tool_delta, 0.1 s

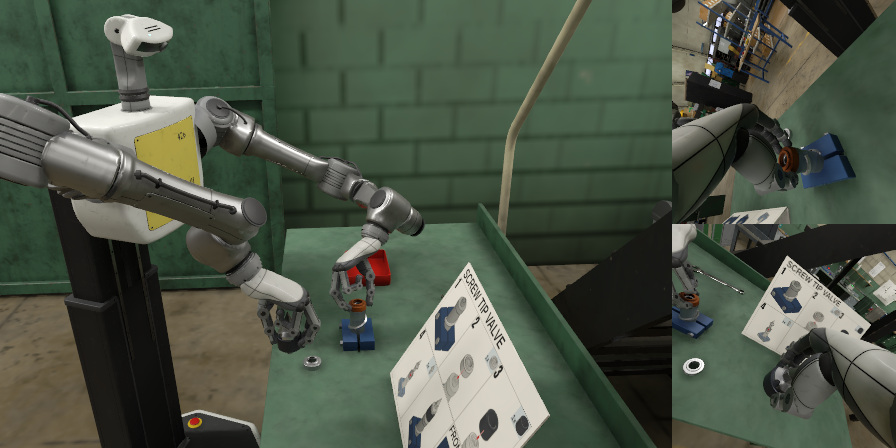R -101 600 864, 1 100 0, 99 -1 -11, 35, tips 14 25 134, 26 77 135, 8 76 135, -11 46 60. L 29 686 1117, 14 91 -40, 95 0 32, 36, tips 14 -22 134, 26 -74 136, 6 -74 135, -11 -44 71. Base. Camera 784, -1 40 92, 100 2 0

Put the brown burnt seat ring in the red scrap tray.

R500500499500500500485t501540485i497478493m499481493r500499501 L500500500500500500483t502482496i499507498m500504498r500500497 B500500500
